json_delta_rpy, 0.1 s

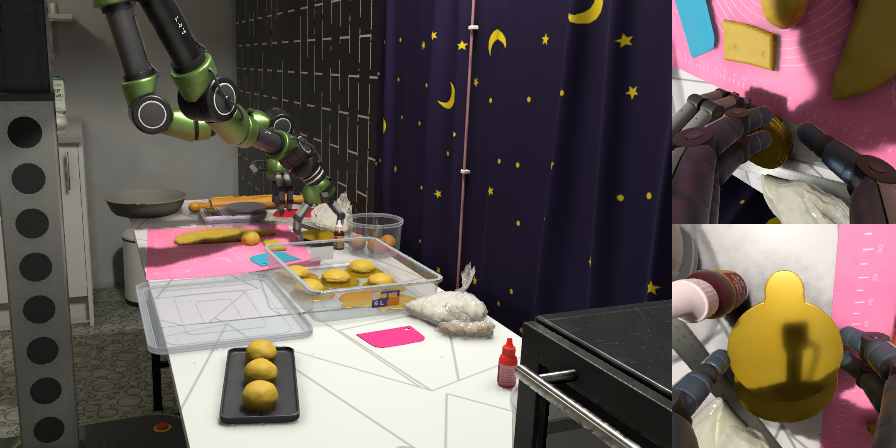R 578 77 780, 0 0 -100, -100 8 0, 89, tips 0 -54 145, 12 53 147, -12 52 146. L 510 185 835, 1 -46 -89, -3 89 -46, 20, tips 0 19 145, 12 -18 146, -12 -18 146. Base. Camera -53 -1649 1232, 36 91 -22, 93 -36 1

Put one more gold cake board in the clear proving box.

{"right": {"position": {"x": 0.2, "y": -0.4, "z": 7.0}, "grip": 0.59}}
